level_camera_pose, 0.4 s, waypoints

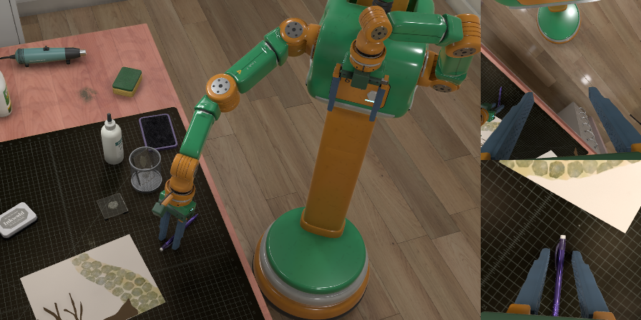R -88 1354 900, -15 96 -22, -80 1 60, 32. L 303 978 999, 0 100 0, 96 0 -28, 80. Camera 1371, 5 76 65, 100 -6 0
R478838475485596478420501560032 L576744500500600500596500472080

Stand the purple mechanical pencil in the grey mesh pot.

R478839475485596478420501560000
